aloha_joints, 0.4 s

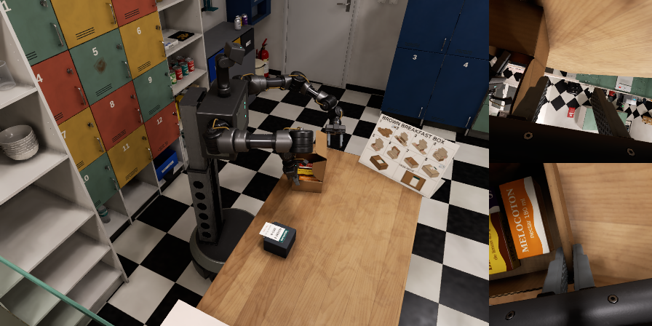R joints 99 6 -121 126 -69 -27 26, 441 -102 61, 35 0 -94, 2 -100 0, 9. L joints 78 42 -101 71 -23 48 55, 626 188 115, 4 -90 -43, 100 5 -1, 56. Torso joints 761. Base. Camera 474 -1444 1305, -18 75 -64, 98 20 -3
[1.367, 0.724, -1.761, 1.233, -0.397, 0.845, 0.952, 0.51, 1.735, 0.109, -2.112, 2.194, -1.203, -0.479, 0.461, 0.08, 0.761, 0.000, 0.000, 0.000]

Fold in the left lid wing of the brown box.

[1.357, 0.758, -1.758, 1.320, -0.351, 0.755, 0.993, 0.51, 1.724, 0.115, -2.118, 2.186, -1.197, -0.482, 0.448, 0.00, 0.760, 0.000, 0.000, 0.000]
